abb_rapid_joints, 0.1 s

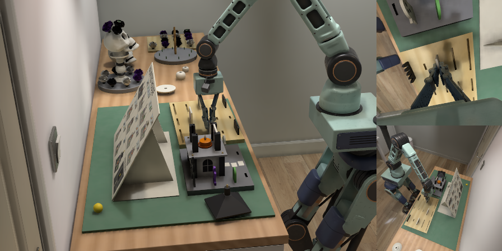R joints 12 27 -5 115 3 38 69, 451 -125 66, 0 -1 -100, 100 5 0, 4. Torso joints 382. Base. Camera 637 1653 918, -6 -90 -43, -100 8 -4
MoveAbsJ [12.3,27.3,-4.8,114.9,2.7,37.6,68.6], vmax, fine, tool0;
g_MoveTo 4.5;
Set_torso [382.0];
Set_base [0.0,0.0,0.0];

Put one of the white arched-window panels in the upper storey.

MoveAbsJ [12.2,26.4,-4.9,114.8,2.6,38.6,68.7], vmax, fine, tool0;
g_MoveTo 0.0;
Set_base [-0.1,0.1,0.0];
